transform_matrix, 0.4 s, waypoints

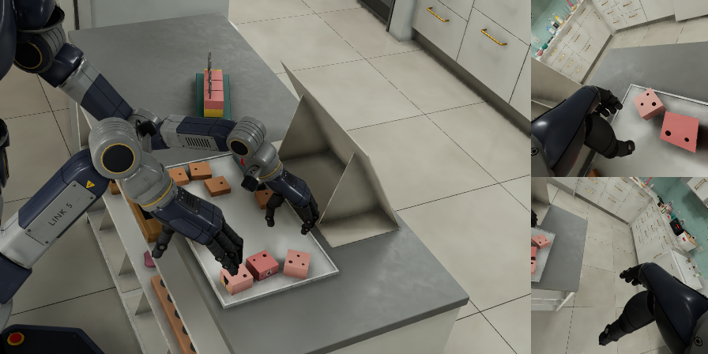R 468 -364 361, 0 0 -100, 100 0 0, 96, tips 15 -12 123, 21 106 124, 4 106 125, -13 107 122, -28 104 102. L 653 18 85, 0 0 -100, -99 16 0, 60, tips 15 -9 125, 21 -84 126, 4 -84 125, -13 -85 122, -27 -87 110. Base. Camera 505 -1142 1151, 6 78 -63, 100 0 9
right matrix: 0.000 1.000 -0.002 0.468 1.000 0.000 0.002 -0.364 0.002 -0.002 -1.000 0.361; gripper: 0.096; thumb: 0.015 -0.012 0.123; index: 0.021 0.106 0.124; middle: 0.004 0.106 0.125; ring: -0.013 0.107 0.122; little: -0.028 0.104 0.102
left matrix: -0.161 -0.987 -0.002 0.653 -0.987 0.161 0.002 0.018 -0.002 0.002 -1.000 0.085; gripper: 0.060; thumb: 0.015 -0.009 0.125; index: 0.021 -0.084 0.126; middle: 0.004 -0.084 0.125; ring: -0.013 -0.085 0.122; little: -0.027 -0.087 0.110
base: 0.000 0.000 0.000

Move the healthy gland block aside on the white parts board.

right matrix: 0.000 1.000 -0.001 0.468 1.000 0.000 0.001 -0.364 0.001 -0.001 -1.000 0.361
left matrix: -0.183 -0.983 0.007 0.678 -0.983 0.183 0.002 -0.045 -0.003 -0.006 -1.000 0.078; index: 0.021 -0.084 0.125; middle: 0.004 -0.083 0.125; little: -0.028 -0.087 0.109
